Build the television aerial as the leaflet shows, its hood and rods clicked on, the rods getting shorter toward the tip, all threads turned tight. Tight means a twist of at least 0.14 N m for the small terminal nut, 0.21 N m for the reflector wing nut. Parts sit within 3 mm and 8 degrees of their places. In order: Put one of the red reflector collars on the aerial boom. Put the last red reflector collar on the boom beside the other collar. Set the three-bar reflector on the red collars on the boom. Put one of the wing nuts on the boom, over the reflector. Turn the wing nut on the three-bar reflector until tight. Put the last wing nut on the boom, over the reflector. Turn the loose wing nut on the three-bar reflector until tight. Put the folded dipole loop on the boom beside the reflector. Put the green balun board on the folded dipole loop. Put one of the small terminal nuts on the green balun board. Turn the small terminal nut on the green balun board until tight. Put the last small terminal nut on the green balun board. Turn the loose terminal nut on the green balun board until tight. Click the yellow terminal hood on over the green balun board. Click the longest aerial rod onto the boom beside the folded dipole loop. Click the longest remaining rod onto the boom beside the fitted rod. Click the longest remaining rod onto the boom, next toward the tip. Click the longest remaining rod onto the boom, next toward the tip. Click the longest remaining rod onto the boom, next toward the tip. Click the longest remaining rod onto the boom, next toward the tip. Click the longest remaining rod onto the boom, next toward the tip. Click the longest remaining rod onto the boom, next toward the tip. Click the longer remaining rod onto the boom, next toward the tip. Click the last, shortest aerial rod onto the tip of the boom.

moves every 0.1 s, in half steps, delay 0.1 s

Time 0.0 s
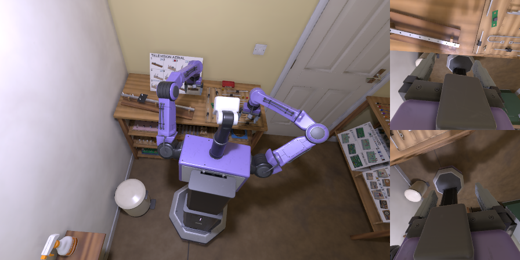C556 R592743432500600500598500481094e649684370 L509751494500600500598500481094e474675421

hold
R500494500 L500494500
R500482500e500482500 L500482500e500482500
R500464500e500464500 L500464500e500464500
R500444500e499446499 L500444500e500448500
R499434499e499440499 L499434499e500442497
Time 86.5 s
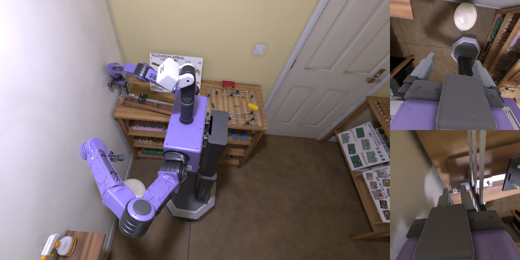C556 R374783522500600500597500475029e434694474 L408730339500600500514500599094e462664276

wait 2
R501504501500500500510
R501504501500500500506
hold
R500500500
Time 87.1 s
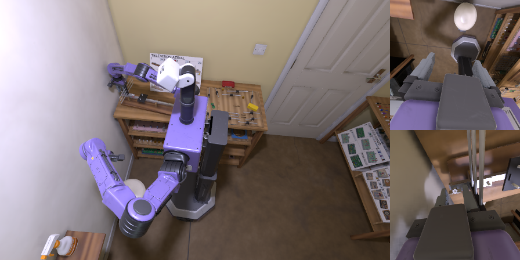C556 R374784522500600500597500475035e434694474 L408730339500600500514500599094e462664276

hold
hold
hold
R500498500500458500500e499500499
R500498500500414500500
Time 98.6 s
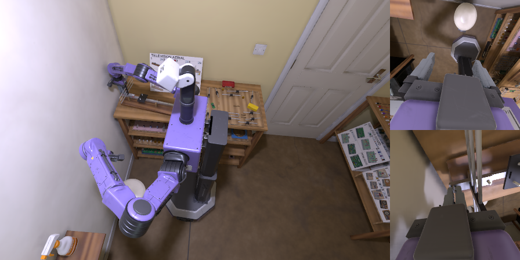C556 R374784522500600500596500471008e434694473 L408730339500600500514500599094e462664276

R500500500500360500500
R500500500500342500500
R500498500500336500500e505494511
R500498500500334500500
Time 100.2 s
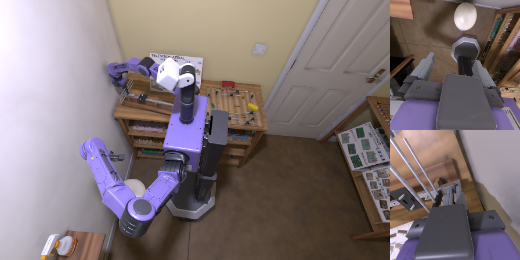C556 R374784522500600500405500531009e439691484 L408730339500600500514500599094e462664276

hold
R500500500
hold
hold
R500500500500550500500
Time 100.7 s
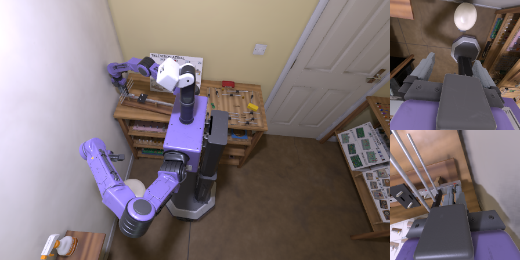C556 R374784522500600500404500529009e439691484 L408730339500600500514500599094e462664276

R500500500500600500500
R500500500500642500500
R500500500500658500500
R500500500500664500497
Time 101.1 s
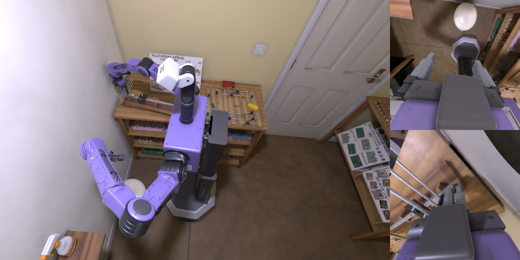C556 R374784522500600500438500579009e438691482 L408730339500600500514500599094e462664276

R500500500501664499500
R500500500501666499504
R500500500501666499500e486510474
R500500500500666500500
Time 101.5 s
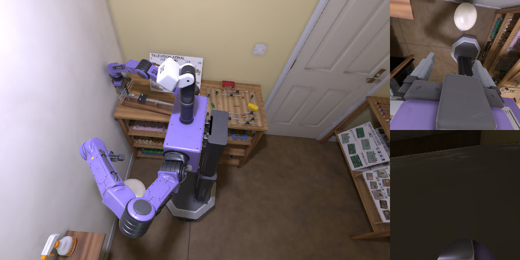C556 R374784522500600500523500597009e436692479 L408730339500600500514500599094e462664276

R501500501500666500497
R501500501500666500500
R501500501500666500500
R501500501500664500504
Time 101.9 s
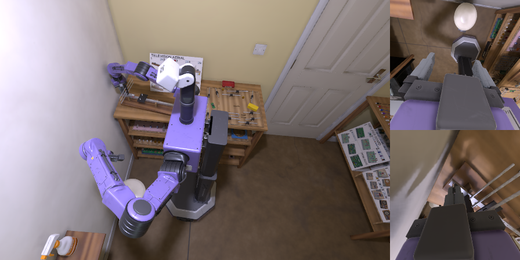C556 R374784521500600500590500543005e435693476 L408730339500600500514500599094e462664276

R501500501501656499500
R501500501501616499500
hold
R501498501500528500500
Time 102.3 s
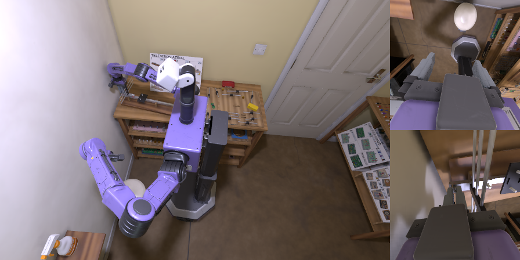C556 R374784522500600500598500478009e434694474 L408730339500600500514500599094e462664276

hold
R501500501500502500497
hold
hold
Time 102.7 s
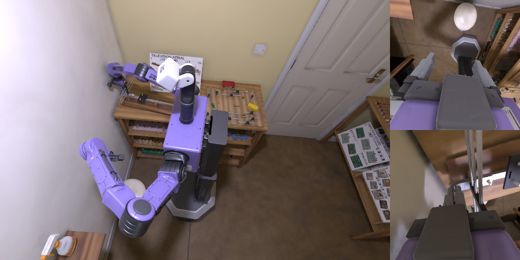C556 R374784522500600500596500471005e434694474 L408730339500600500514500599094e462664276

R501500499500500500504
hold
hold
hold
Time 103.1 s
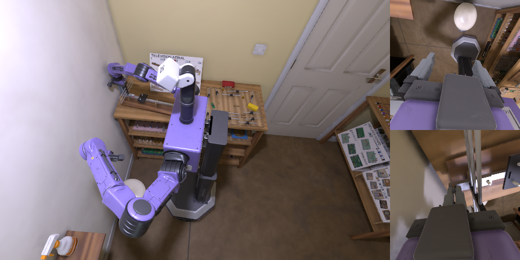C556 R374784522500600500596500471008e434694474 L408730339500600500514500599094e462664276

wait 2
R500500500500450500527e499502499
R500500500500400500500
R500500500500358500500
R500500500500342500500
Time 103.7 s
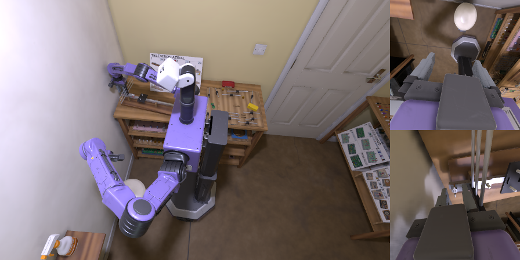C556 R374784522500600500600500500035e434694475 L408730339500600500514500599094e462664276

R501500501500338500500
R501500501500336500500
R500500500500334500500e507494516
R500498500500334500500
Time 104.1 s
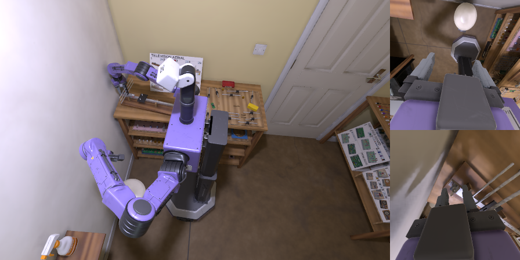C556 R374784522500600500572500569035e435693477 L408730339500600500514500599094e462664276

R500500500500334500500
R500498500500334500500
R500500500500334500500
R500498500500336500500e508494517
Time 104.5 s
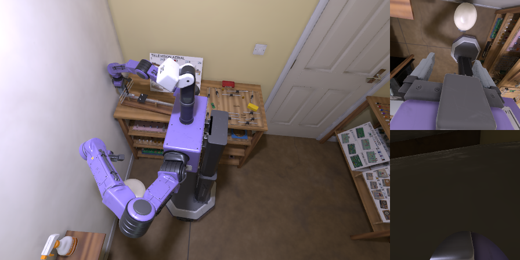C556 R374784522500600500479500598035e437691481 L408730339500600500514500599094e462664276

R500500500500336500500
R500500500500344500474
R500500500500384500500
hold
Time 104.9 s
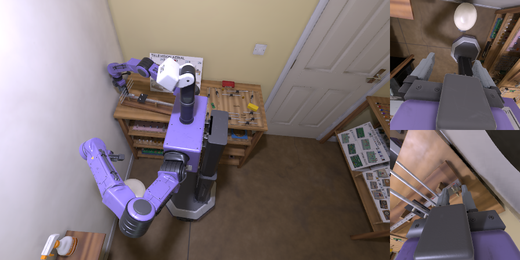C556 R374784522500600500412500547009e439691483 L408730339500600500514500599094e462664276

R500500500500472500500
hold
hold
hold
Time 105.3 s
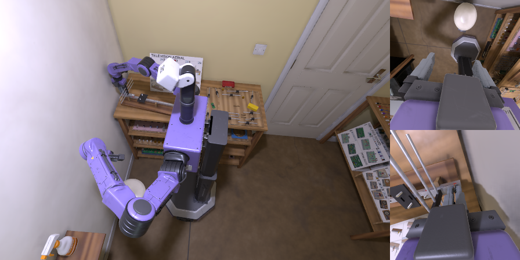C556 R374784522500600500404500529009e439691484 L408730339500600500514500599094e462664276

hold
R500500500500550500500
R500500500500600500500
R500498500500642500500
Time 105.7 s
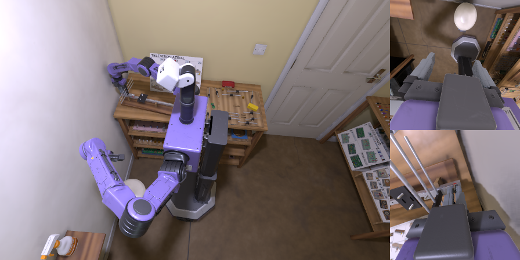C556 R374784522500600500412500547009e439691483 L408730339500600500514500599094e462664276

R500498500500658500500
R500500500500664500497
R500500500500666500500e488508476
R500500500500666500504
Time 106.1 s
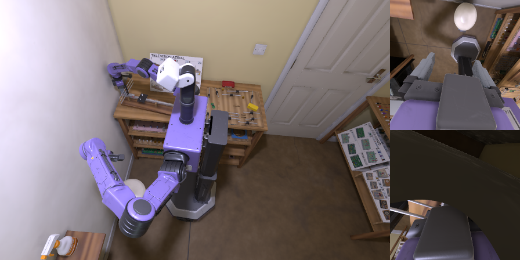C556 R374784522500600500468500595005e437691481 L408730339500600500514500599094e462664276

R501500501500666500500
R501500501500664500500
R501500501500664500497
R501500501500666500500
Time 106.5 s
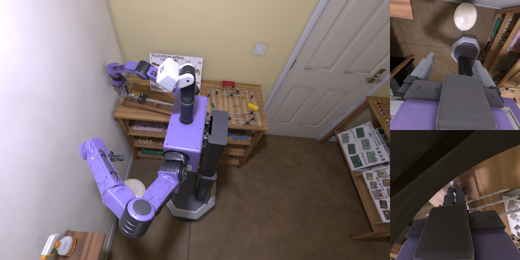C556 R374784522500600500563500578005e435693477 L408730339500600500514500599094e462664276

R501500501500666500504
R501500501500666500500e489512480
R500500500500658500500
R501500501501616499500
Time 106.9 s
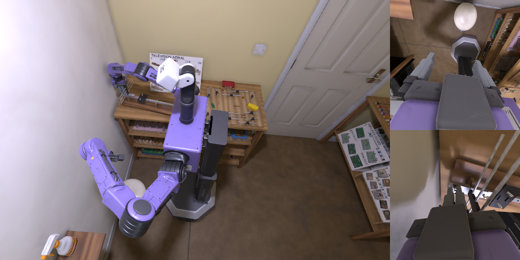C556 R374784522500600500599500511009e435693475 L408730339500600500514500599094e462664276

R501500501
R501500501500528500500
R501500501500508500497
hold
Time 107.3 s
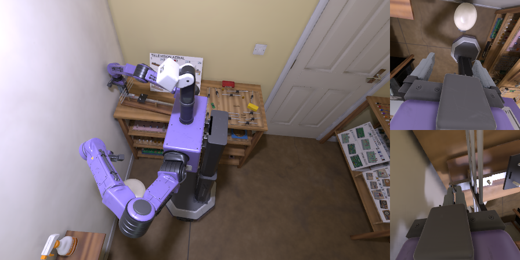C556 R374784522500600500596500471005e434695473 L408730339500600500514500599094e462664276

R501500501500500500504
hold
hold
hold
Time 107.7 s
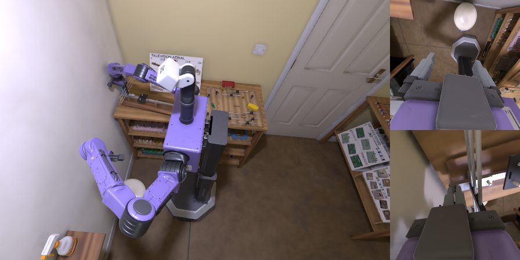C556 R374784522500600500596500471008e434695473 L408730339500600500514500599094e462664276

R499498499500450500527
R499498499500400500500
R500500500500358500500
R501500499500342500500
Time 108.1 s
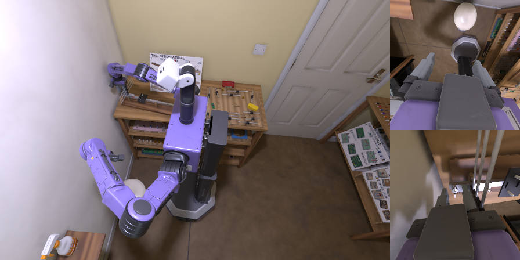C556 R374784522500600500600500500035e434694474 L408730339500600500514500599094e462664276

R501500501500338500500e507492513
R500500500500336500500
R500500500500334500500
R500500500500334500500
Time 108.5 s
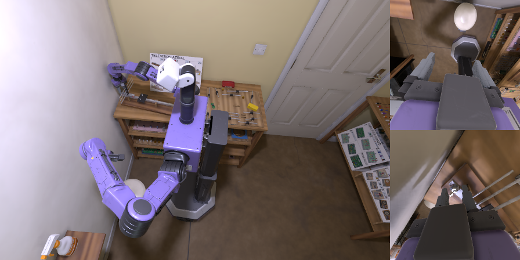C556 R374784522500600500564500577035e435693476 L408730339500600500514500599094e462664276

R500500500500334500500
R500500500500334500500
R500500500500334500500e508496517
R500498500500336500500
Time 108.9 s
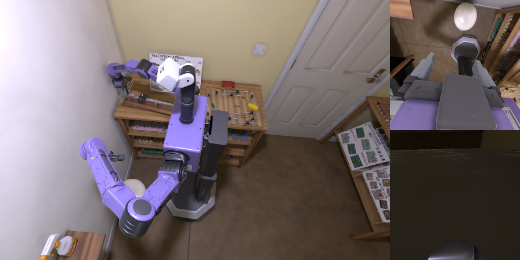C556 R374784522500600500479500598035e437692480 L408730339500600500514500599094e462664276

R500498500500336500500
R500498500500344500474
R500500500500384500500
R500500500500432500500
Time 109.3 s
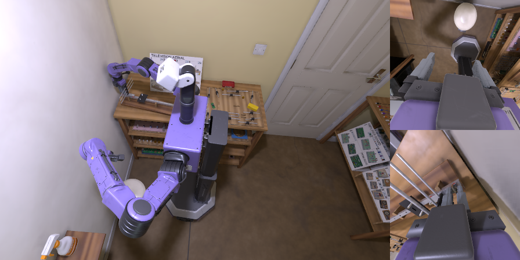C556 R374784522500600500412500547007e438691483 L408730339500600500514500599094e462664276

hold
hold
hold
hold
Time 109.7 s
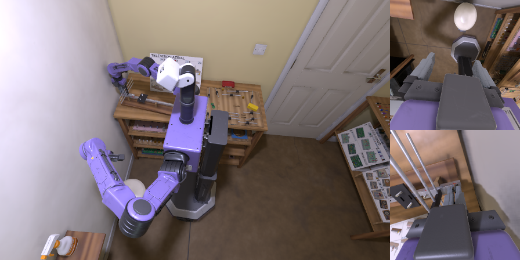C556 R374784522500600500404500529007e439691484 L408730339500600500514500599094e462664276

hold
R501500499500550500500
R501500499500600500500
R500500500500642500500
R500500500500658500500
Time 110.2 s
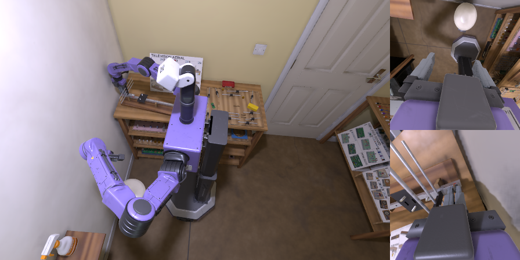C556 R374784522500600500412500547007e439691483 L408730339500600500514500599094e462664276

R500500500500664500500e486508474
R500500500500666500500
R500500500500666500500
R500500500500666500500
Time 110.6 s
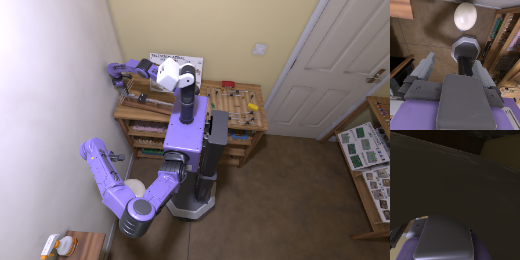C556 R374784522500600500490500599008e436692479 L408730339500600500514500599094e462664276

R500500500501664499500
R501500501500664500500
R500500503500666500500
R500500503500666500500e490512481
